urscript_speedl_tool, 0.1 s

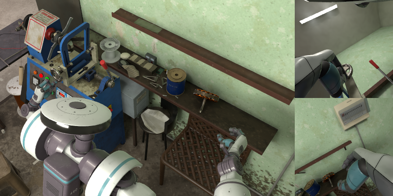R 375 1370 919, -31 50 81, 92 -4 38, 45, tips 22 25 153, 30 91 155, 6 91 154. L -573 1542 1421, 71 -19 67, 1 96 27, 0, tips 30 -54 100, 27 -55 152, 9 -54 93. Camera 1699, 0 77 64, 100 0 0

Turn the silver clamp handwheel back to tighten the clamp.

speedl(in_tool([-0.001, 0.000, -0.001, 0.00, 0.00, 0.00]), a=5) # right
rq_move(158) # right
set_thumb([0.000, 0.000, 0.000]) # right
set_index([0.000, 0.000, 0.000]) # right
set_middle([0.000, 0.000, 0.000]) # right
speedl(in_tool([0.001, 0.000, 0.001, 0.00, 0.00, 0.00]), a=5) # left
rq_move(255) # left
set_thumb([0.000, 0.000, 0.000]) # left
set_index([0.000, -0.015, 0.003]) # left
set_middle([0.000, 0.000, 0.000]) # left
